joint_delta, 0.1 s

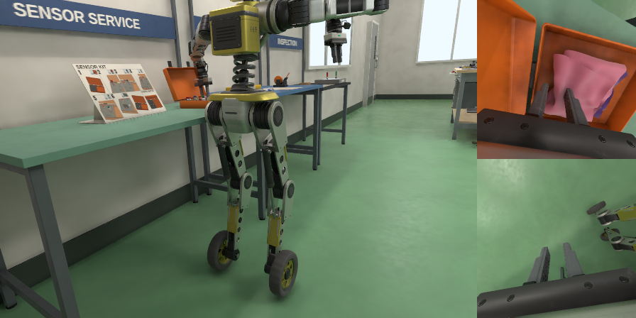R joints 98 52 -94 108 -87 100 -16, 415 -252 1044, -5 -16 -99, -94 33 0, 25. L joints 65 58 -75 25 -86 77 -25, 434 622 867, 2 -8 -100, 18 -98 8, 29. Torso joints 462. Base. Camera -1092 -727 1011, 78 56 -28, 57 -82 -5

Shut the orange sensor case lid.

R500501500501500500500500 L510524495544490507525500 B500500500
